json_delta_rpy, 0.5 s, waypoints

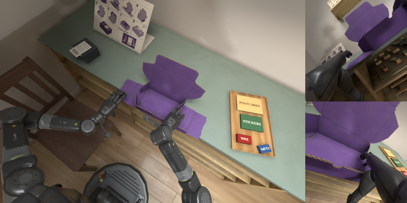R 585 -40 805, 14 9 -99, 98 -16 12, 96, tips 15 -37 107, 22 128 108, 5 128 110, -15 109 120, -31 125 83. L 521 245 782, 67 -5 -74, -74 6 -67, 96, tips 15 36 106, 21 -129 107, 4 -130 108, -13 -131 105, -31 -125 83. Base. Camera 319 -62 1602, 37 18 -91, 54 -84 5

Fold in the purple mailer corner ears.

{"right": {"position": {"x": 1.2, "y": 0.1, "z": -2.6}, "rotation": {"roll": 0.2, "pitch": 0.5, "yaw": 0.2}, "thumb": {"thumb_x": 0.0, "thumb_y": -0.1, "thumb_z": -0.1}, "index": {"index_x": -3.9, "index_y": 0.6, "index_z": -0.8}, "middle": {"middle_x": 6.6, "middle_y": -2.3, "middle_z": 1.0}, "ring": {"ring_x": -2.4, "ring_y": -10.2, "ring_z": 3.8}, "little": {"little_x": 0.0, "little_y": 0.6, "little_z": 0.4}}, "left": {"position": {"x": -1.1, "y": -2.2, "z": -4.5}, "rotation": {"roll": -0.1, "pitch": -1.1, "yaw": 0.2}, "thumb": {"thumb_x": -0.1, "thumb_y": 0.1, "thumb_z": -0.1}, "middle": {"middle_x": -0.1, "middle_y": 0.6, "middle_z": 0.8}, "ring": {"ring_x": 0.1, "ring_y": 0.3, "ring_z": -0.5}, "little": {"little_x": -0.6, "little_y": -0.3, "little_z": -0.6}}, "base": {"forward": -0.1, "left": 0.0, "turn_left": 0.0}}
